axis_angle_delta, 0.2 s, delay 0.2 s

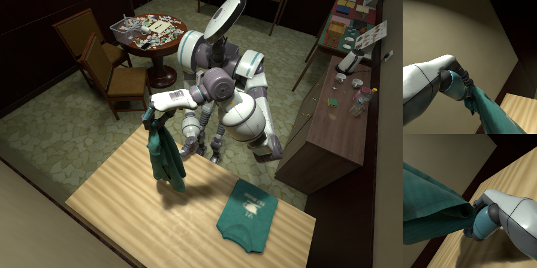R 651 26 886, 88 47 -11, 47 -88 0, 30, tips 22 34 153, 30 83 154, 6 86 154. L 720 62 1503, 39 -32 -87, -66 56 -50, 0, tips 12 -51 152, 31 -59 153, 8 -69 157. Base. Camera 985 370 2012, -51 -24 -83, -49 87 5

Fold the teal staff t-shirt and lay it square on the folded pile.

right position: 0.0 0.0 0.0; gripper: 2.3; thumb: 0.0 0.3 0.0; index: 0.0 -0.3 0.0; middle: 0.0 -0.3 0.0
left position: 0.0 0.0 0.0; thumb: 1.5 -3.9 -1.9; index: -0.2 1.9 -1.1; middle: 0.0 1.7 -0.9
base: 0.0 0.0 0.0
